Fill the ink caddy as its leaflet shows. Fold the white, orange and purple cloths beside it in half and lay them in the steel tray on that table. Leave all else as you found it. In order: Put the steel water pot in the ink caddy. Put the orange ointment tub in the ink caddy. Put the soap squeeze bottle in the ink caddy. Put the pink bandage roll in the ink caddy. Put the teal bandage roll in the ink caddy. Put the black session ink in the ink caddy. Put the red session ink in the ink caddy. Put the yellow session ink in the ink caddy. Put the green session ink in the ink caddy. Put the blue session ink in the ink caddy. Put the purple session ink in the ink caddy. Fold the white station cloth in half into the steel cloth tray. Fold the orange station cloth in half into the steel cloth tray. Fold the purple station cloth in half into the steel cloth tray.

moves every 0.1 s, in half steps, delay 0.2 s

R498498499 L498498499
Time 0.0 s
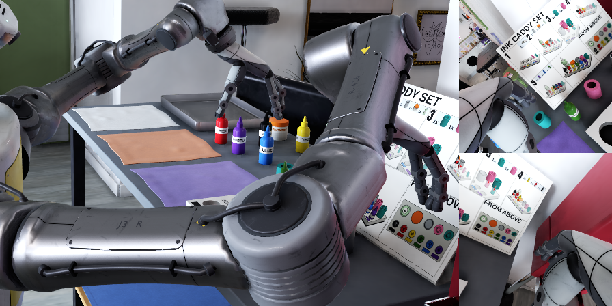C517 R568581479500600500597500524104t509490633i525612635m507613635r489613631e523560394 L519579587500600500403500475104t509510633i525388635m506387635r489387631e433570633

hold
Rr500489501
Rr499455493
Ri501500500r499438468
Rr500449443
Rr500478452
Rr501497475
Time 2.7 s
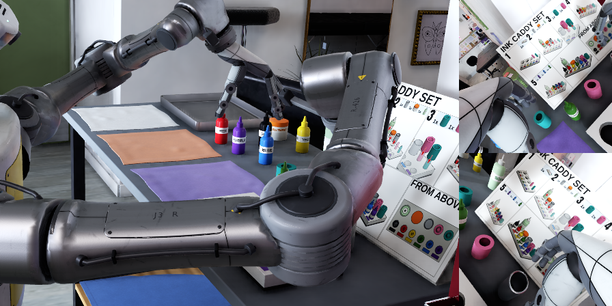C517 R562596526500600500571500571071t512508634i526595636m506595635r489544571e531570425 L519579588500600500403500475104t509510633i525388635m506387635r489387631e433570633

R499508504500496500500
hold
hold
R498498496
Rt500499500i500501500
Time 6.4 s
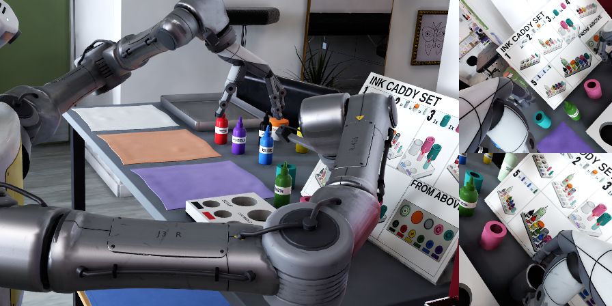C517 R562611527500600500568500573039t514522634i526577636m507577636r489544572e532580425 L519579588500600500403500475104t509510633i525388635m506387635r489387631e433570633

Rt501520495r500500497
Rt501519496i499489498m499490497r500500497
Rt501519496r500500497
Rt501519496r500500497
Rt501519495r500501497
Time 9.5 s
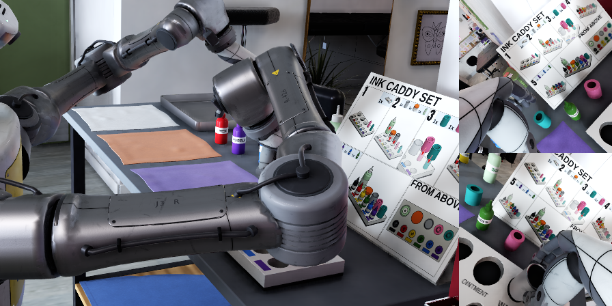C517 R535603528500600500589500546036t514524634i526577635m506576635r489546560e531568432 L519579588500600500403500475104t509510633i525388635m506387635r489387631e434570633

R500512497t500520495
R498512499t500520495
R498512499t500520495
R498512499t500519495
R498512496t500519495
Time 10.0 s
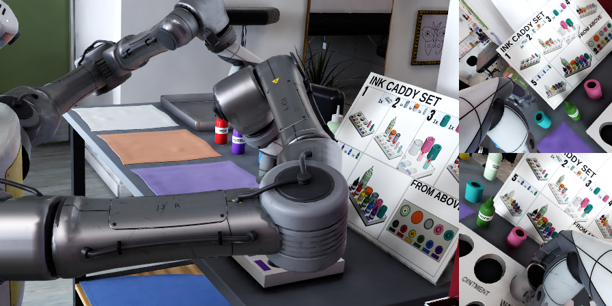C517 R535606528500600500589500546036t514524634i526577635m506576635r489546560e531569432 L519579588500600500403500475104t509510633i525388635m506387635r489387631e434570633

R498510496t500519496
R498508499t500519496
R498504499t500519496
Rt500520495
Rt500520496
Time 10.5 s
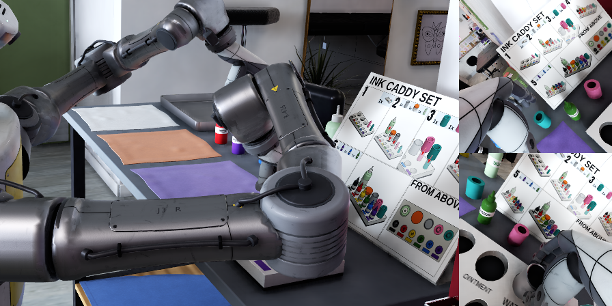C517 R535609528500600500589500546036t514524634i526576635m506576635r489546560e531571432 L519579588500600500403500475104t509510633i525388635m506387635r489387631e434570633

Rt499519496
Rt499519496
Rt499514497i499493498m500494498
Rt500504500i500498500m500498500
Rt500499500i500501500m500501500
hold
Ri500501500m500501500
R498500499t500499500i500501500m500501500
Rt500497500i500503500m500503500
Rt499493500i500507500m500507500r500499504
Rt499492500i500509500m500510500r500499506
Rt499493500i500508500m500508500r500499506
Rr500499506
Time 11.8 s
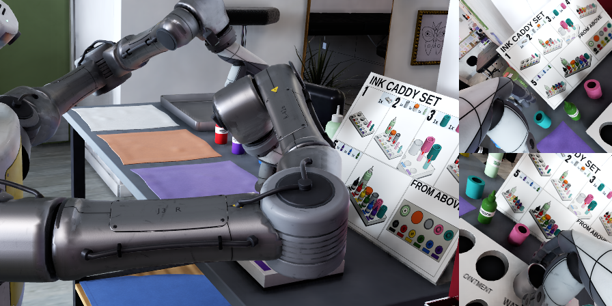C517 R535609528500600500589500546050t513517634i526584635m507583635r489545563e531571432 L519579588500600500403500475104t509510633i525388635m506387635r489387631e434570633

Rr500499505
Rr500499503
Rr500499502
hold
hold
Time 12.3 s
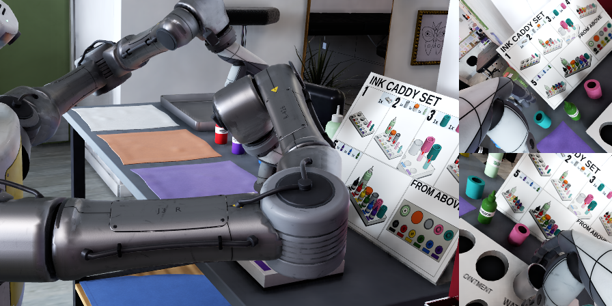C517 R535609528500600500589500546062t512512634i526590635m507589635r489543571e531571432 L519579588500600500403500475104t509510633i525388635m506387635r489387631e434570633

R498490496
R498480496
R498466499
R500456497
R503442490
R506436479500502500500
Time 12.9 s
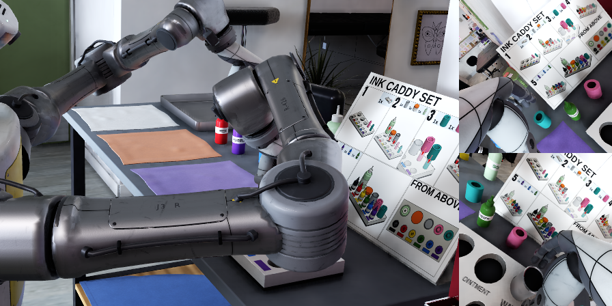C517 R535603528500600500589500546062t512512634i526590635m507589635r489543571e531568432 L519579588500600500403500475104t509510633i525388635m506387635r489387631e434570633

R517444455
R527458435500504500500e498492443
R534470418e496500432
R534476415500504500500e494504425
R534478415498504499500
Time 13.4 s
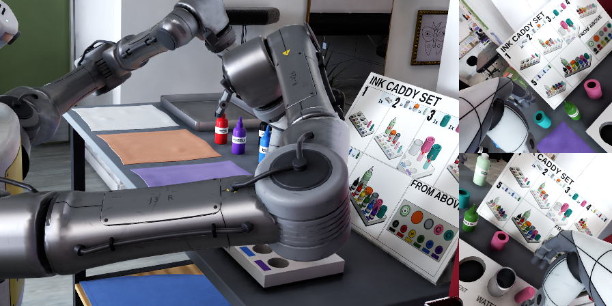C517 R539591518500600501590500544062t512512634i526590635m507589635r489543571e530562425 L519579588500600500403500475104t509510633i525388635m506387635r489387631e434570633

R534480415498504499500
R535480417500504500500
R534480418500504500500
R532482421499504502500
R530482427500504500500
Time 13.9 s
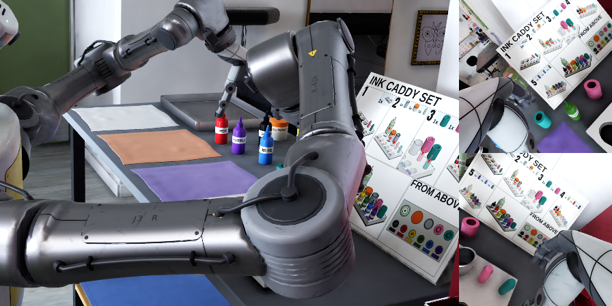C517 R549586497500600501591499541062t512512634i526590635m507589635r489543571e527562404 L519579588500600500403500475104t509510633i525388635m506387635r489387631e433570633

R524486438500504500500
R521488446
R517488458
R514490465500502500500
R509492474
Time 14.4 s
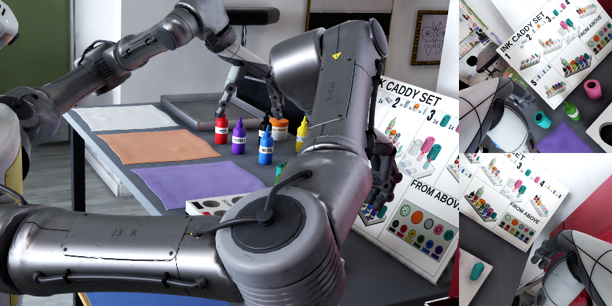C517 R556583480500600501592500539062t512512634i526590635m507589635r489543571e522562390 L519579587500600500403500475104t509510633i525388635m506387635r489387631e433570633

R505496484
hold
R500498497
hold
hold
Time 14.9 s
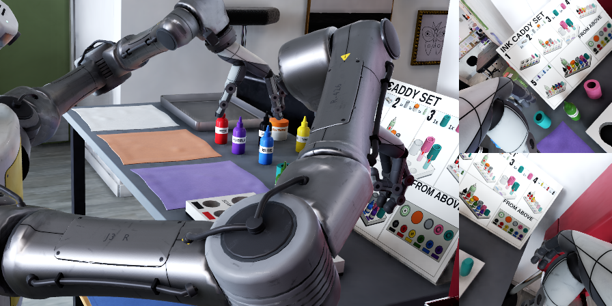C517 R558582476500600501593500538062t512512634i526590635m507589635r489543571e520562386 L519579587500600500403500475104t509510633i525388635m506387635r489387631e433570633

R497498498
R498498493 B500501501
R497498488500502500500 B500502502
R499500482 B501504504
R499498474500502500500 B501506506
R501498466500504500500 B501508508
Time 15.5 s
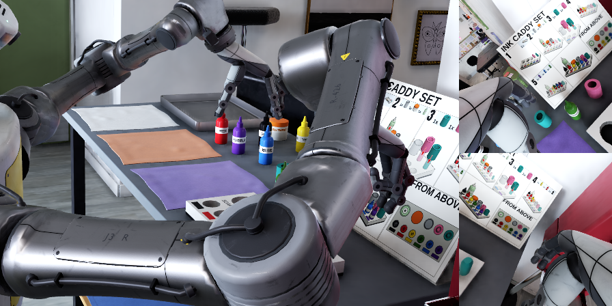C517 R558582475500600501593500537062t512512634i526590635m507589635r489543571e520562386 L518579589500600500403500475104t509510633i525388635m506387635r489387631e433570634

R499498459 B501510510
R498498453500504500500 B501511511
R499498449500506500500 B501512512
R501498443500506500500 B502513514
R501498438499506502500 B502515515
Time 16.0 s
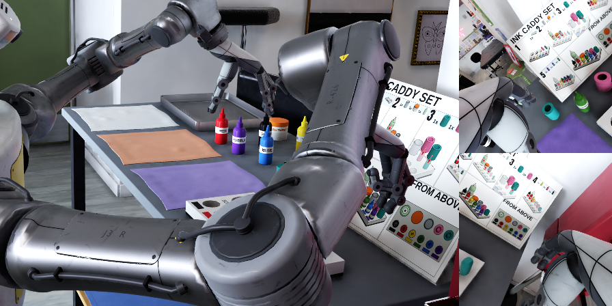C517 R558582475500600501593499537062t512512634i526590635m507589635r489543571e517563386 L513579598500600500404500471104t509510633i525388635m506387635r489387631e426570640

R501498436499506502500 B502516516
R501498433498506499500 B501516516
R499498429498506499500 B502516517
R500500427500508500500 B502517517
R501498428500508500500 B502517517
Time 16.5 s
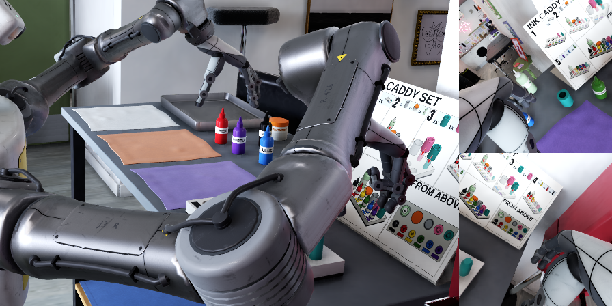C517 R558582475501600500593499538062t512512634i526590635m507589635r489543571e514563387 L506579611500600500406500466104t509510633i525388635m506387635r489387631e418570647

R500498430499506502500 B501517517
R499498429500506500500 B502517517
R499498432500506500500 B502517517
R501498436500506500500 B502515516
R501500438499506502500 B501514515
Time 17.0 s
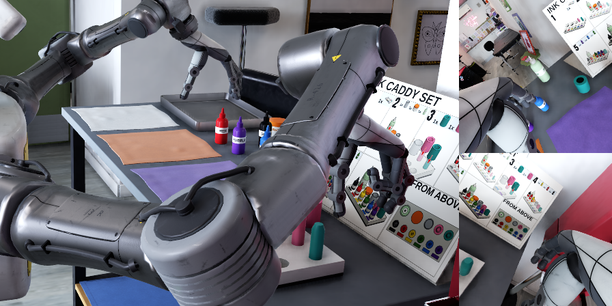C517 R558582475501600501593499538062t512512634i526590635m507589635r489543571e506561389 L496579626500600500408500461104t509510633i525388635m506387635r489387631e406570657

R500498440500506500500 B501514514
R498498446500506500500 B502513513
R499498454 B502511511
R502500461500504500500 B501510510
R502500464500504500500 B501508508
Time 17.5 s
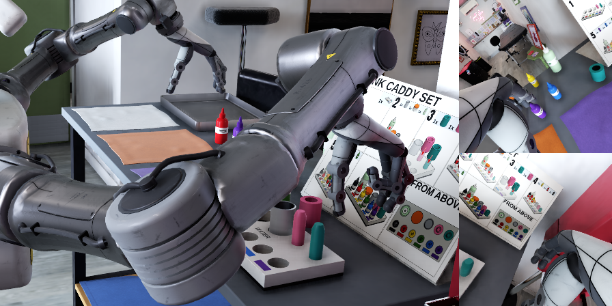C517 R558581476500600500593500538062t512512634i526590635m507589635r489543571e498558392 L487579638500600500410500456104t509510633i525388635m506387635r489387631e396570665

R497498470 B501506507
R498498479500502500500 B500505505
R500500487
hold
hold
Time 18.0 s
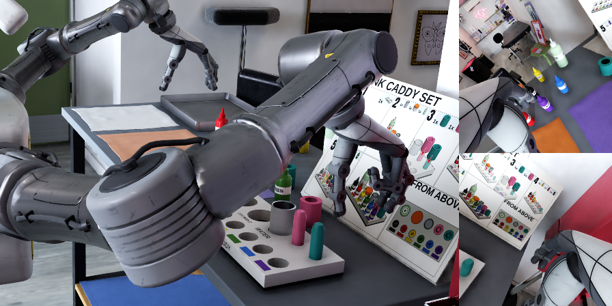C517 R558582476500600500593500538062t512512634i526590635m507589635r489543571e493556394 L483579644500600500411500454104t509510633i525388635m506387635r489387631e390570668

hold
hold
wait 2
Lr500503500
Lr499527500
Li501500500r499558481
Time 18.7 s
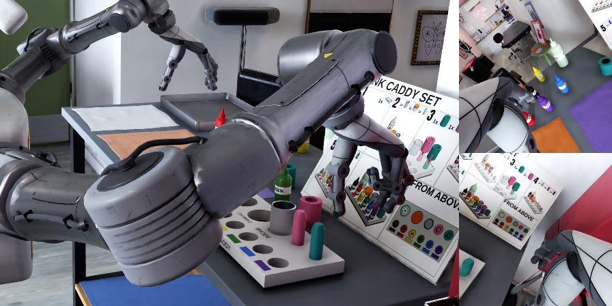C517 R558582476500600500593500538062t512512634i526590635m507589635r489543571e493556394 L483579643500600500411500454104t509510633i525388635m506387635r489387631e390570668

Lr500560454
Lr501534447
Lr502511467
hold
Lr501500494
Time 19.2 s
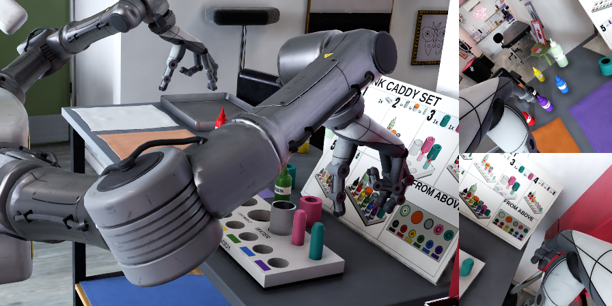C517 R558582476500600500593500538062t512512634i526590635m507589635r489543571e493556394 L483579643500600500411500454104t509510633i526388635m506387635r488455587e390570668

L499498502t501496501i500503501m500502500r500499495
L505500506500502500500t501493501i500506501m500506500
L512500514t502490500i500509500m500509500
L524502525500504500500t501496500i500509500m500510500
L533502533500506500500t500497500i500502499m500505500
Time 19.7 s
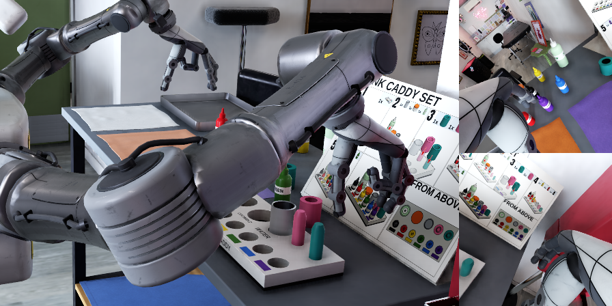C517 R558582476500600500593500538062t512512634i526590635m507589635r489543571e493556394 L484579644500600500411500454099t509506634i526391636m506390635r490456572e390570668

L543502543500508500500t500497500i500502500m500503500
L553502553501510498500t500488501i500504501m500504500r500500499
L563504560501512498500t500500499i500502500m500501500r499500500
L566506565501512498500t500497500i500502500m500503500r499500500
L569504567501512498500t499504499i500499499m500499500r500500501
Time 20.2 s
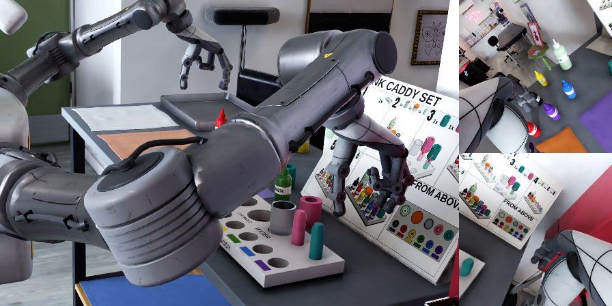C517 R558582476500600500593500538062t512512634i526590635m507589635r489543571e493556394 L494580654499600499408499460080t511496634i526400636m506400635r489456571e397573668

L571504569502512497500
L571504569502512497500
L569504567502512497500
L569504567501512498500
L571504569502512497500
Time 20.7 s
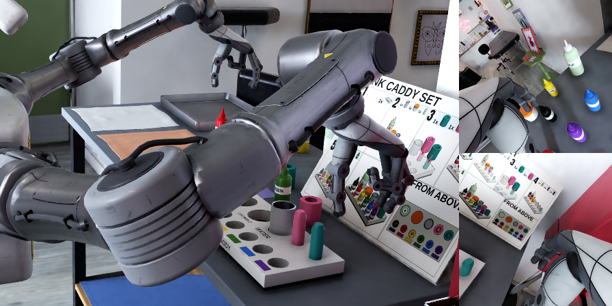C517 R558582476500600500593500538062t512512634i526590635m507589635r489543571e492555394 L514582673499600499404499472081t511498634i526401635m506400635r489456572e415575664

L569512567502512497500
L566522565502510497500
L558534556502508497500
L548544546504508498500
L536548535504506498500
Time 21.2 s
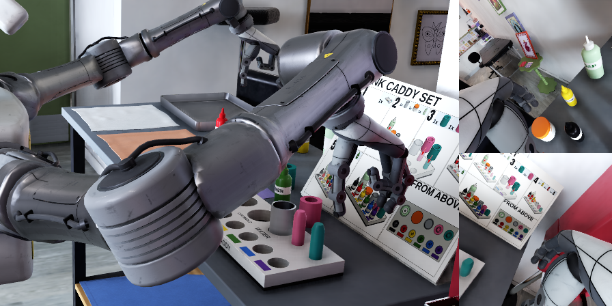C517 R558582476500600500593500538062t512512634i526590635m507589635r489543571e492555394 L530585689499600498402499481081t511498633i526401635m506400635r489456572e433572656

L528544526504504498500
L520538517503504500500
L510528507e551460443
L503510502504500498500e527472468
L494498505e510488490
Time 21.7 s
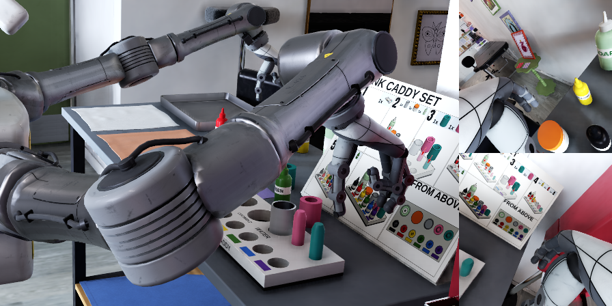C517 R558582476500600500593500538062t512512634i526590635m507589635r489543571e492555394 L540598698499600499401499488081t511498633i526401635m506400635r489456572e453564639

Le505498496
hold
hold
hold
hold
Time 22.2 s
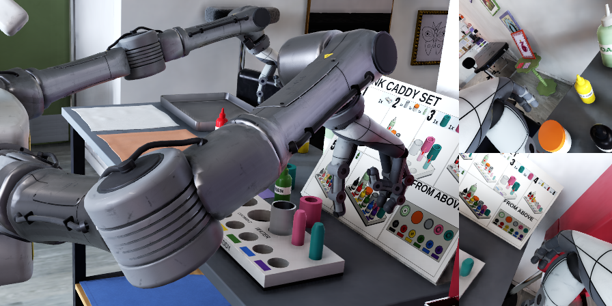C517 R558582476500600500593500538062t512512634i526590635m507589635r489543571e492556394 L541598699500600500401500487081t511498633i526401635m506400635r489456572e454562638

L494506498t501496500i500504500m500503500e482518527
L494514498t500494501m500502500r500500499e463530545
L491526498t501482500i499509500m500508499r500500497
L492534497498500499500t500499500i500501500m500502500r500501500
L492536497r500500501
L495534496
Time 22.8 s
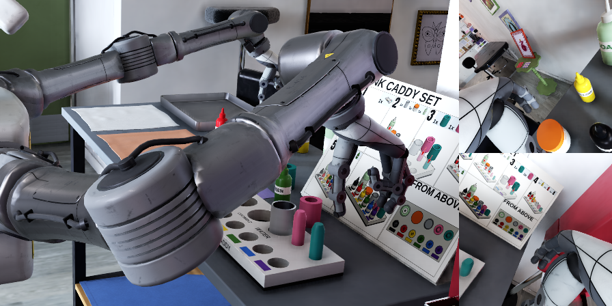C517 R558582476500600500593500538062t512512634i526590635m507589635r489543571e492555394 L541601699500600501401500487069t512490634i525406635m506404635r489456570e447566645

L495532496
L495530496
L497520498
L496512499
hold
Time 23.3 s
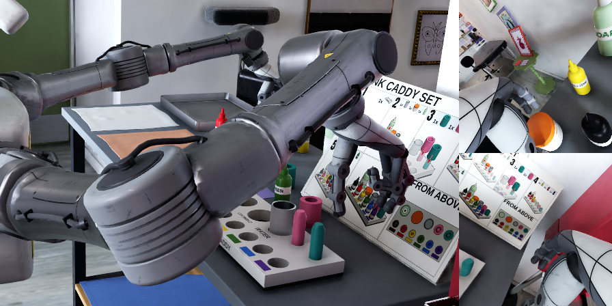C517 R558582476500600500593500538062t512512634i526590635m507589635r489543571e492555394 L541611698500600500401500487073t511493634i526405635m506404635r489456571e443574650

hold
hold
L496500499
hold
L492500497
hold
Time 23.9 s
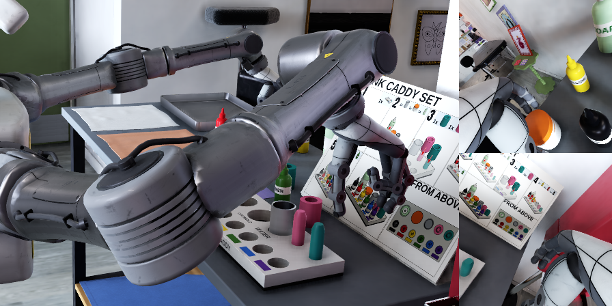C517 R558582476500600500593500538062t512512634i526590635m507589635r489543571e492555394 L541612698500600500401500487073t511493634i526405635m506404635r489456571e442574650

hold
hold
hold
L500502500
L502506501
L503506502
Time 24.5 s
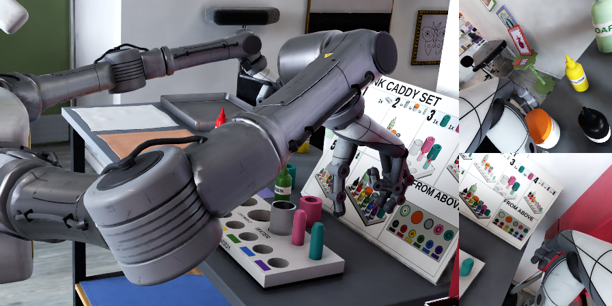C517 R558582476500600500593500538062t512512634i526590635m507589635r489543571e492555394 L540612698500600500401500487073t511493634i526405635m506404635r489456571e442574651

L503504502
L500502500
hold
hold
hold
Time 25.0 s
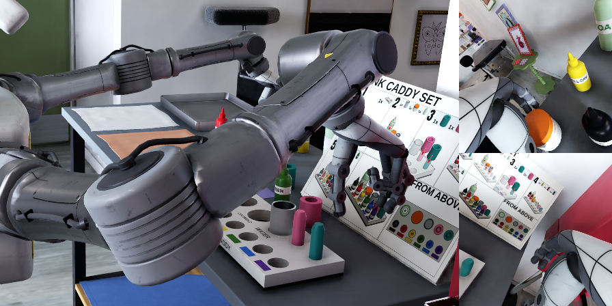C517 R558582476500600500593500538062t512512634i526590635m507589635r489543571e492555394 L542613699500600500401500487073t511493634i526405635m506404635r489456571e445574648

hold
hold
L497496498
hold
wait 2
Lt500498500i500503500m500502500
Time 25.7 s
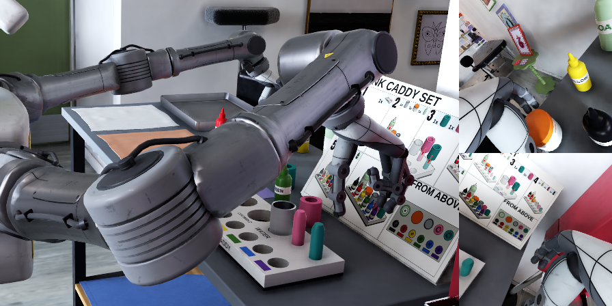C517 R558582476500600500593500538062t512512634i526590635m507589635r489543571e492555394 L542613699500600500401500487073t511493634i526405635m506404635r489456571e445574648

Lt501494500i500506500m500505500
Li500506500
Lt501495500i500506500m500505500
Lt501495500i500505500m500505500
Li500505500m500505500
Lt501496500i500505500m501505500
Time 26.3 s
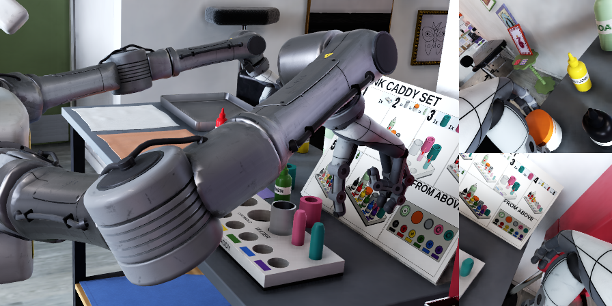C517 R558582476500600500593500538062t512512634i526590635m507589635r489543571e492555394 L542613699500600500401500487057t513486634i526414635m506412635r489456571e445574648

Lt500501500i500505500m501505500
Li500499500m500505500
Lt500496500i500501500m500501500
Lt501486499i499504500m500503499r500500498
Lt502479497i499509499m500507498r500500497
Lt501479497i499510499m499509498r500500497
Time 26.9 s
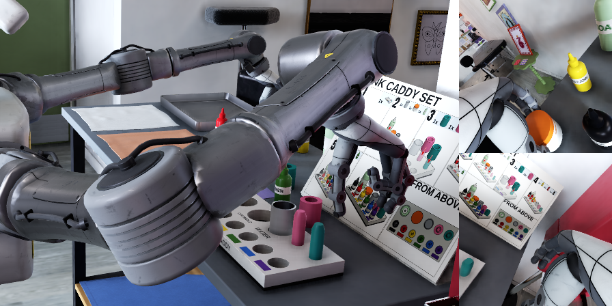C517 R558582476500600500593500538062t512512634i526590635m507589635r489543571e492555394 L542613699500600500401500487053t513486634i526416635m507417636r489456571e445574648

Lt501479496i499512498m499511497r500500497
Lt501479496r500500497
Lt501479496r500500497
Lt501479496r500499497
L495498496t501479496r500499497
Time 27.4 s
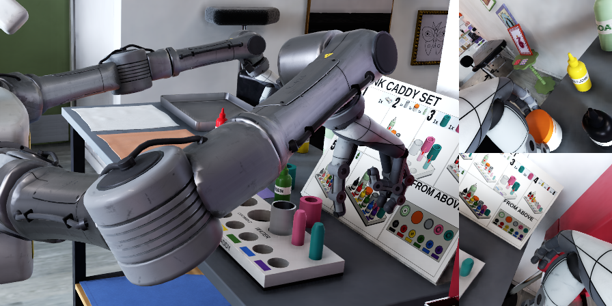C517 R558582476500600500593500538062t512512634i526590635m507589635r489543571e492555394 L542613699500600500401500487050t513483634i526417635m506417635r489456566e445574648

L494490498t501479496r500499497
L492480497t501479496r500499497
L488464496t501479496
L484454495t501479496r500499499
L473442492t501479496r500499499
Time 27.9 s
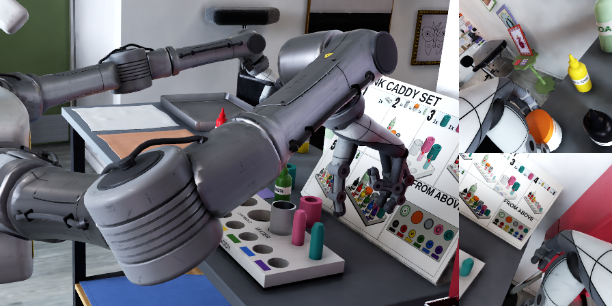C517 R558582476500600500593500538062t512512634i526590635m507589635r489543571e492555394 L541611699500600500401500487050t513483634i526417635m506417635r489455561e444573649

L461436485t501479496e451476531
L446428485t501479496e437472537
L441426478t501479496e435472533
L440428467t501479496
L442438454t501479496
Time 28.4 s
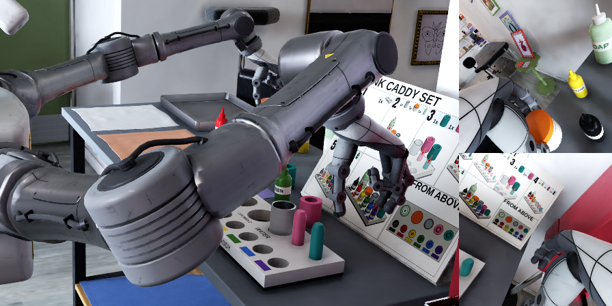C517 R558582476500600500593500538062t512512634i526590635m507589635r489543571e492555394 L533595696500600501401500487050t513483634i526417635m506417635r489454560e430566657

L448454436t500479496
L457472420t500479496
L462484411t500479496
L466490409t500479496
L467492407t500479496e467490507
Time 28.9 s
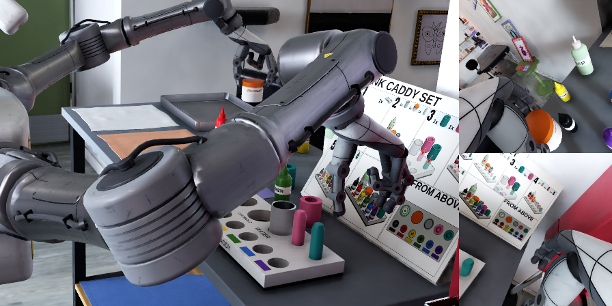C517 R558582476500600500593500538062t512512634i526590635m507589635r489543571e492555394 L521584683501600501401501487050t513483634i526417635m506417635r489454560e415563663

L470494407t500479496e472486504
L474494405t500479496
L478494403t500479496
L484496402t500479496
L488498403t500479496
